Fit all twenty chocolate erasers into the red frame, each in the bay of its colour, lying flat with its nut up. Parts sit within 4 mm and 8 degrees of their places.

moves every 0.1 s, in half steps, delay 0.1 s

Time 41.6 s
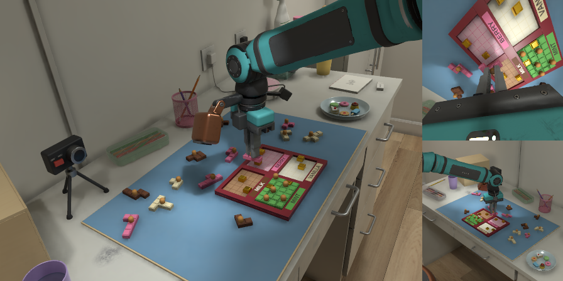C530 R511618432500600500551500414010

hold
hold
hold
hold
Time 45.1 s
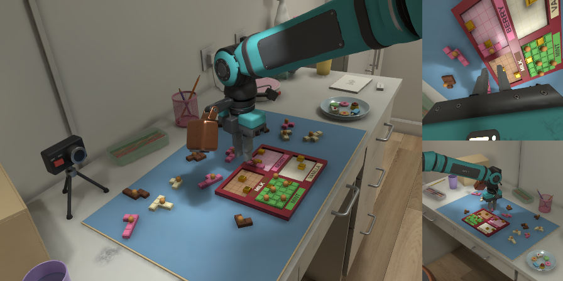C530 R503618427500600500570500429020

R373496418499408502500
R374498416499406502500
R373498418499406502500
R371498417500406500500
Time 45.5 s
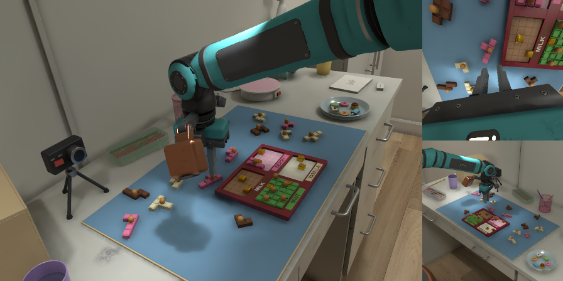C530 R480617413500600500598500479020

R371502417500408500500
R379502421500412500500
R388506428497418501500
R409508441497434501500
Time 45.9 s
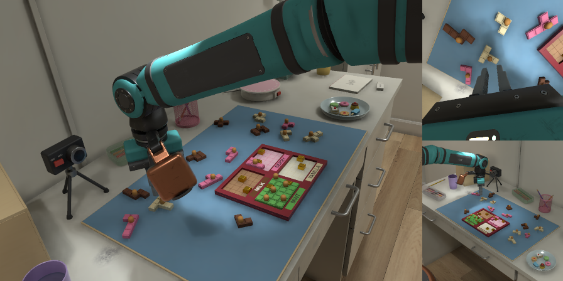C530 R453618397501600501590499543020

R435512456499452502500
R463508475499472502500
R486504488
hold
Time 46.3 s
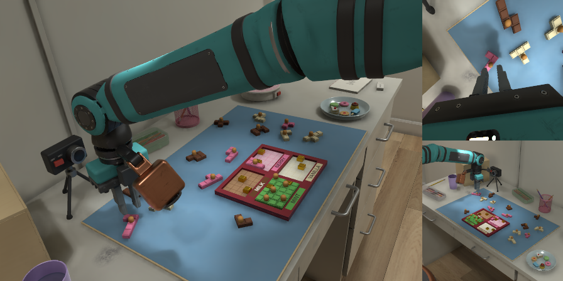C530 R442620389500600500575500566020

hold
hold
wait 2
R504496502
hold
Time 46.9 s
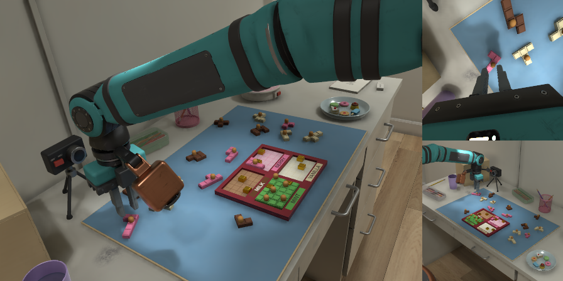C530 R442620389500600500574500567020

hold
hold
R502514501
R502528501
R502536501
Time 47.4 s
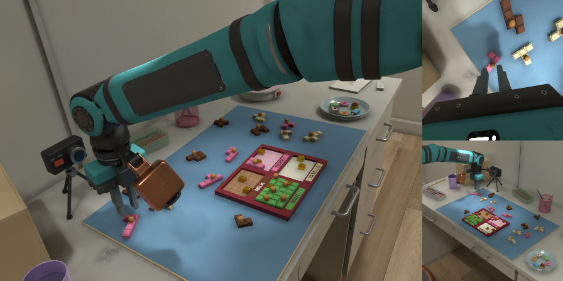C530 R442621389500600500574500567020

R502530501
R503520499
R503510499
hold
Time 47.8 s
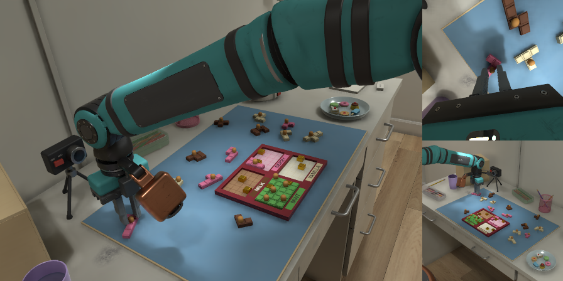C530 R442627389500600500574500567020

R500500500500500500480
hold
hold
hold
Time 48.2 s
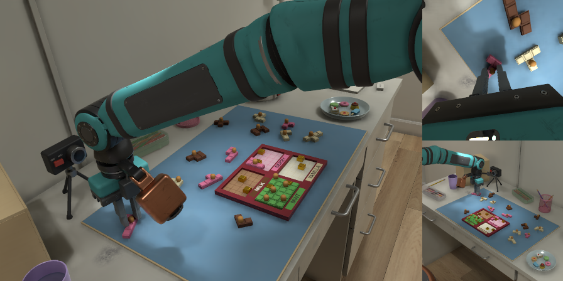C530 R442627389500600500574500567020

R503496499
hold
R503494499
R502484501
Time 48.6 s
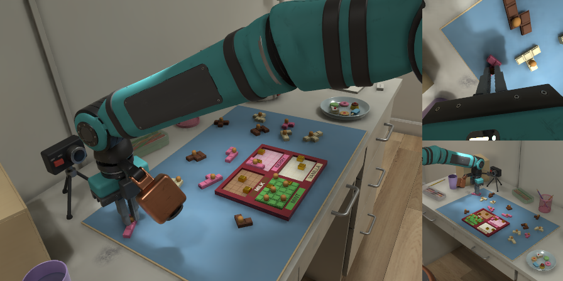C530 R442627389500600500574500567010

R504472502
R509456505502504501500
R520448510502512501500
R545452527500532500500
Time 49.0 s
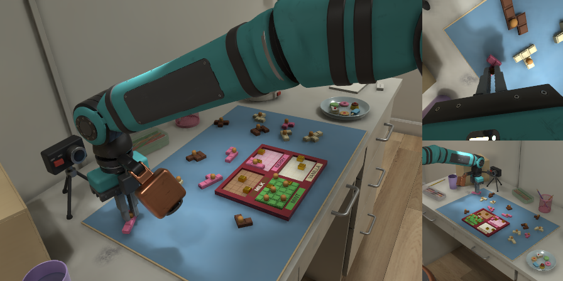C530 R443622390500600500575500566010

R574466544500554500500
R601482562500572500500
R615490569500584500500
R621496575500590500500
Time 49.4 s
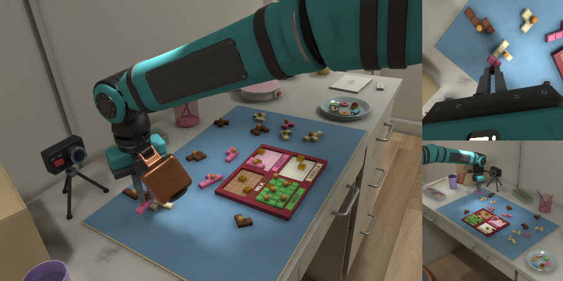C530 R454617397500600500591500542010

R623498576500590500500
R623498576501590498500
R624496574501590498500
R623496576501592498500
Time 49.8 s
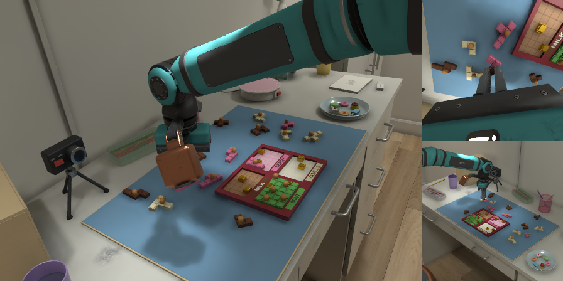C530 R476617410500600500599500486010

R623498576500590500500
R621498575502590501500
R621500572503590499500
R613500568501584498500
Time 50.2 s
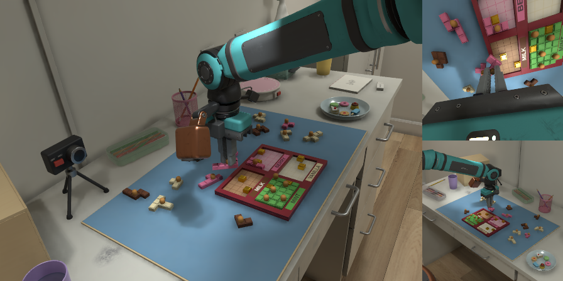C530 R501617426499600499570500428010

R602502560501574498500
R576504545501556498500
R550504530503538499500
R524502514
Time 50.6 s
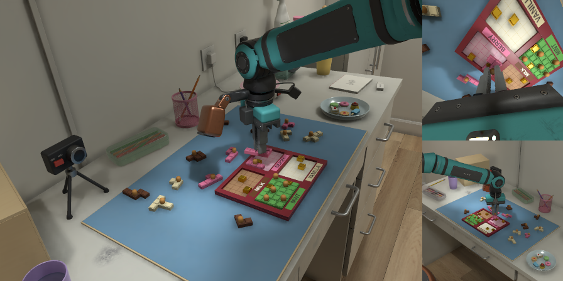C530 R518618437500600499532500405010

hold
R503496499500500500500
hold
hold
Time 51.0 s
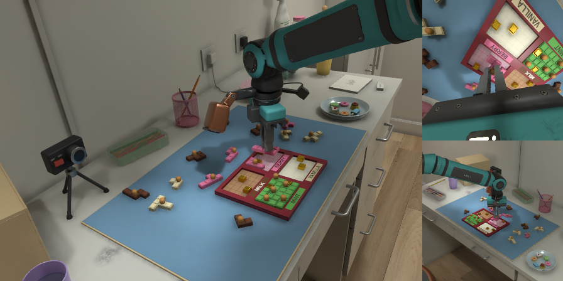C530 R521618438500600500527500404010

R499498497
hold
R497498496
R498498495
R498498495
hold
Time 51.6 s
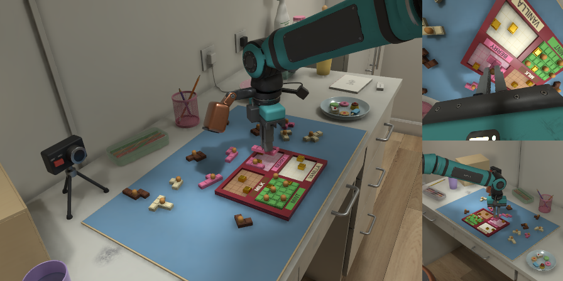C530 R520618438500600500527500404010

hold
hold
R501510498
R501524498
R501530498
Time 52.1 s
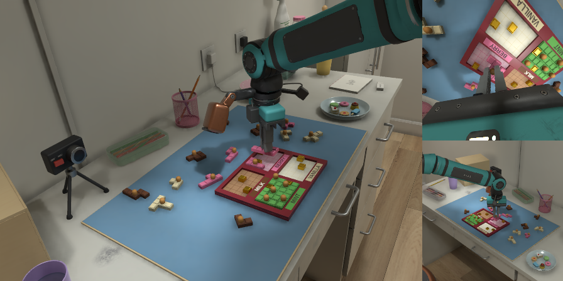C530 R520619437500600500527500404010

R501526498
R501520498
R501516498
hold
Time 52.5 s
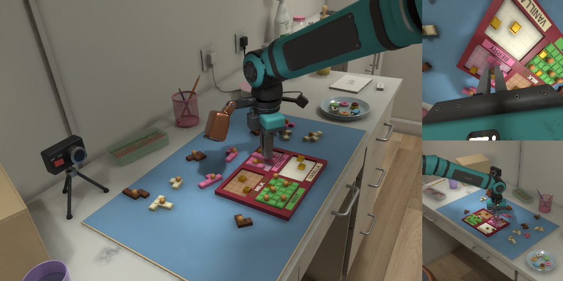C530 R520624438500600500527500404010

R501502498
hold
hold
R501500498500500500510
hold
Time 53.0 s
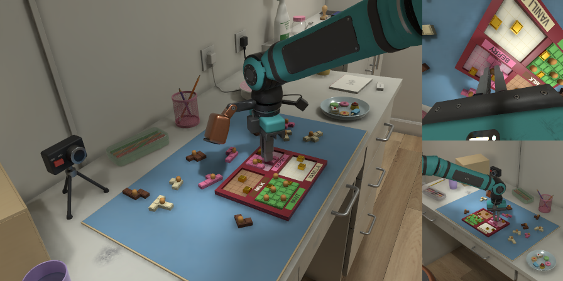C530 R520625438500600500527500404010

hold
hold
R501490498
R501476498
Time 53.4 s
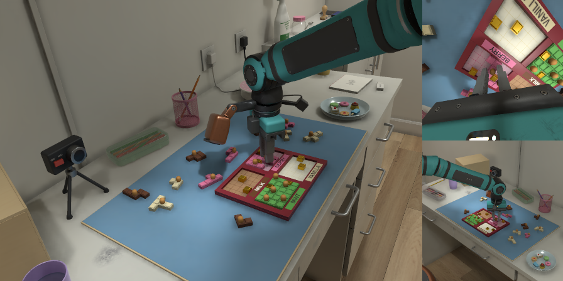C530 R520626438500600500527500404020

R502464501
R504458509
R515464532500496500500
R528472565500492500500
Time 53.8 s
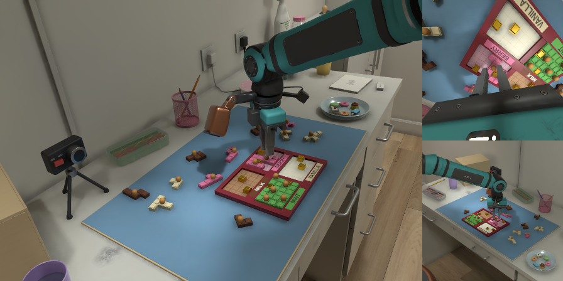C530 R521619440500600500528500404020

R541484597500488500500
R551492622500486500500
R558496634501484498500
R559498640501482498500
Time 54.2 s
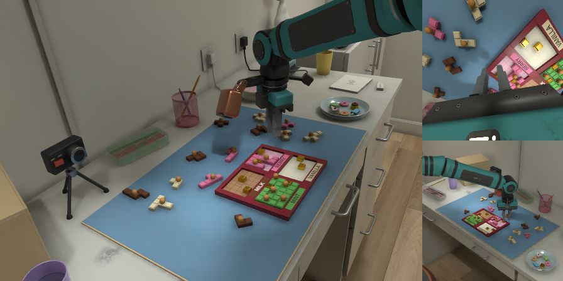C530 R530617461500600499536499407020

R557502632503482499500
R553504621503484499500
R543508598503488499500
R532510570501492498500
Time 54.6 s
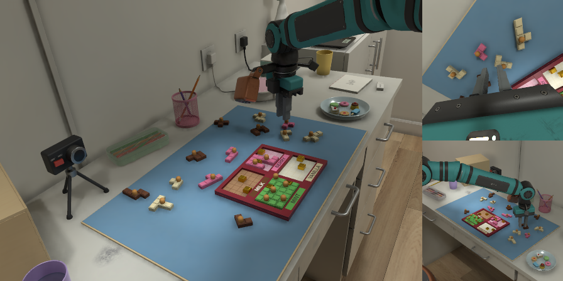C530 R540618483500600500545500411020

R518508540
R509502518502498501500
hold
hold
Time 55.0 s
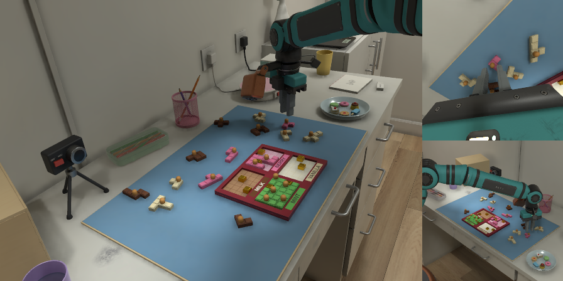C530 R542620489500600500547500412020

hold
hold
R499512497
R499528497
R499536497
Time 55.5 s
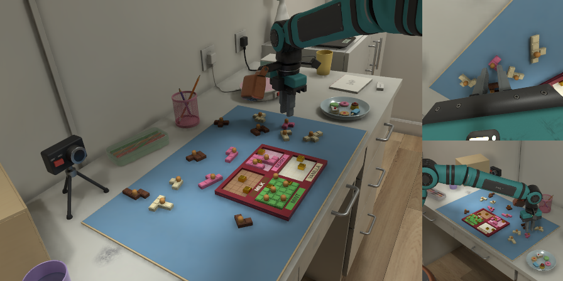C530 R542622489500600500547500412020

R499530497
R501516498
R501508498
R501502498
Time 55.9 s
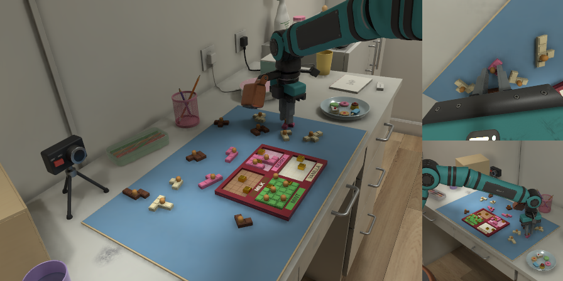C530 R542627489500600500547500412020

R499500497500500500480
hold
hold
hold
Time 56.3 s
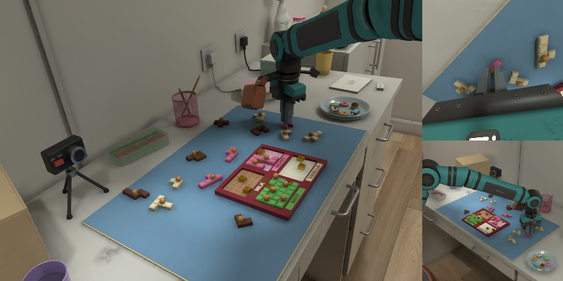C530 R542627489500600500547500412010

R501496498
R501484498
R500470496
R498454490500506500500
R495446479500516500500
R483452453500538500500
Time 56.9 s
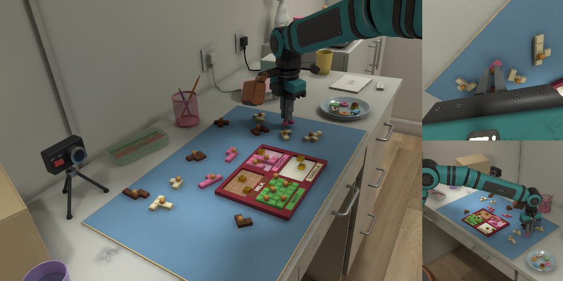C530 R542622488500600500545500411010

R473468424500562500500
R465482397500584500500
R460490384500598500500
R456494375500604500500
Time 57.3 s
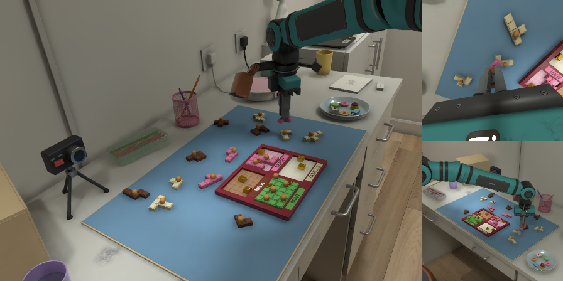C530 R536617474500600500505500400010

R454496374500606500500
R457498373500608500500
R457498376500606500500
R460500384500598500500
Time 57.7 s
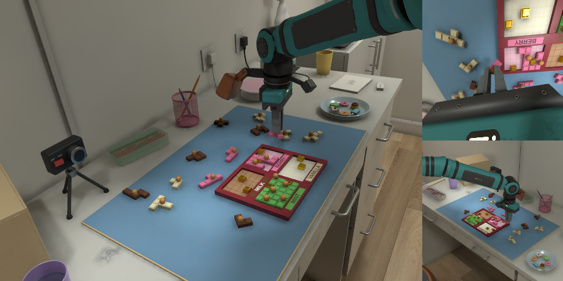C530 R529617454500600500448500414010

R463502396500588500500
R473504421499566502500
R482504446499546502500
R490502470500524500500
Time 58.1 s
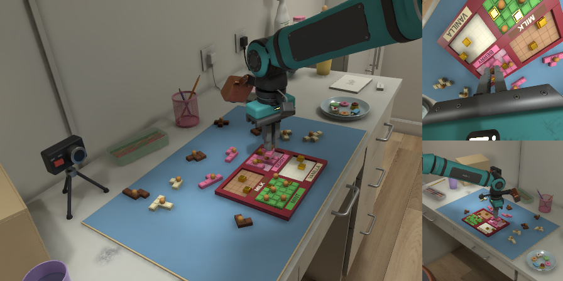C530 R522618434500600500409500459010

hold
hold
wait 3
R503496499
hold
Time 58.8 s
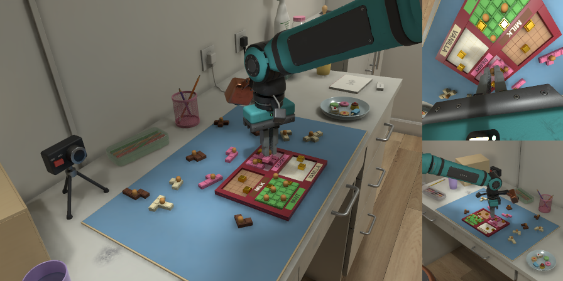C530 R521618432500600500406500465010

hold
R501496498
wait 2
R499512497
R499526497
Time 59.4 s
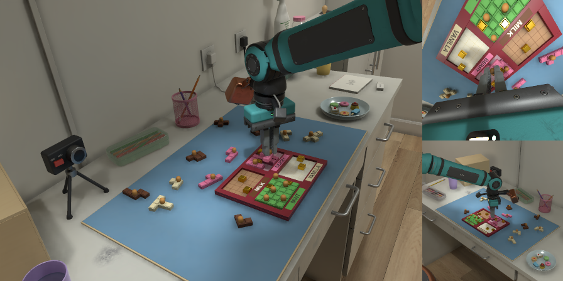C530 R521618432500600500406500465010

R499530497
R501524498
R501520498
R501516498
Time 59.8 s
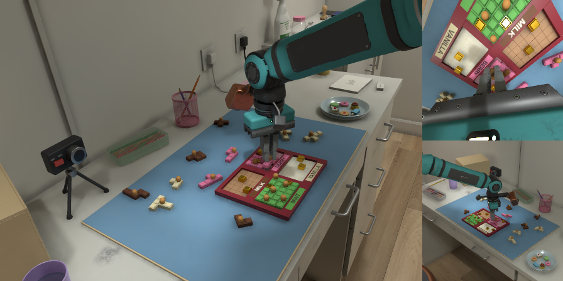C530 R521623432500600500406500465010

R501510498
hold
hold
R501498498500500500510
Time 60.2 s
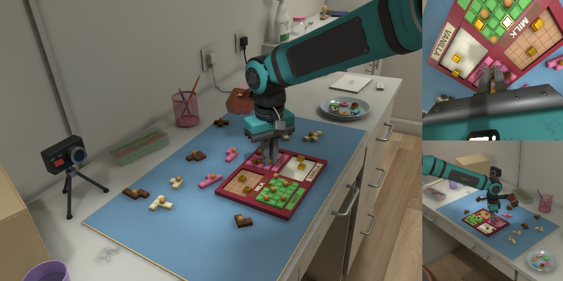C530 R521625432500600500406500465010

hold
hold
hold
R499496497
R499484497
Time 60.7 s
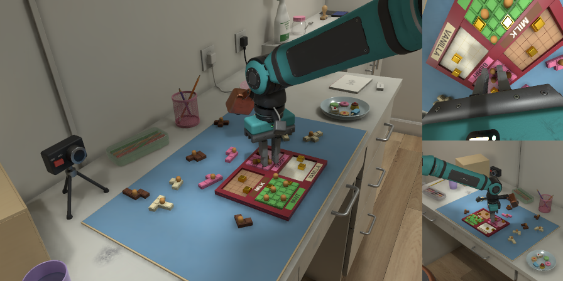C530 R521625432500600500406500465020

R498470499
R493460505500494500500
R484460514500484500500
R459470537500462500500
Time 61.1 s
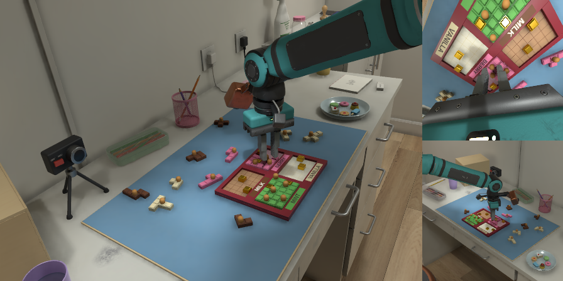C530 R520620433500600500407500463020

R434480561500440500500
R417496577500424500500
R414504578500422500500
R433510562501436503500
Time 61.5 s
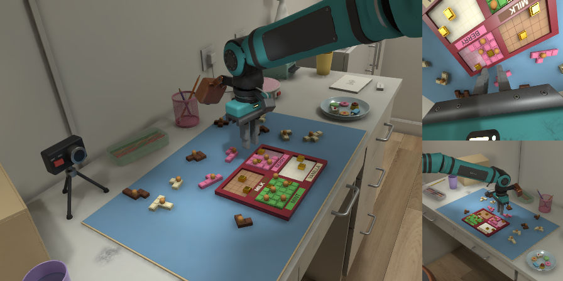C530 R506618446501600500432500427020

R452510543501456503500
R477506520501478503500
R490500506500492500500
hold
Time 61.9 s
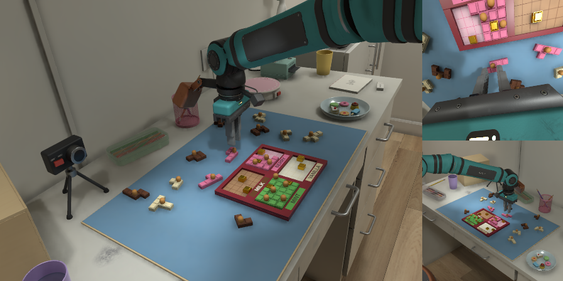C530 R500620452500600500448500414020

hold
hold
R501512498
R499528497
R499536497
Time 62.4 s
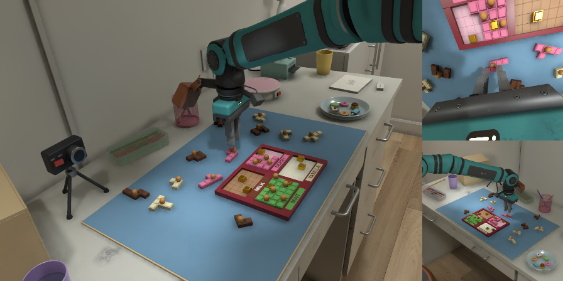C530 R500621452500600500448500415020

R499530497
R502518496
R502510496
hold
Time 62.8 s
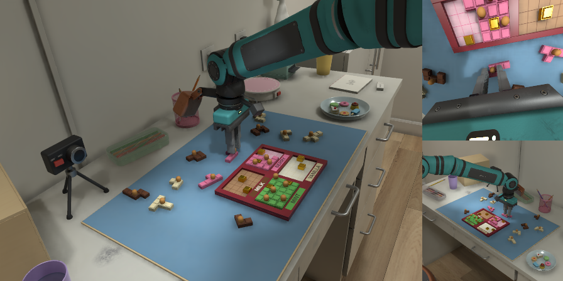C530 R500627452500600500448500415020

R501500498502500501480
hold
hold
hold
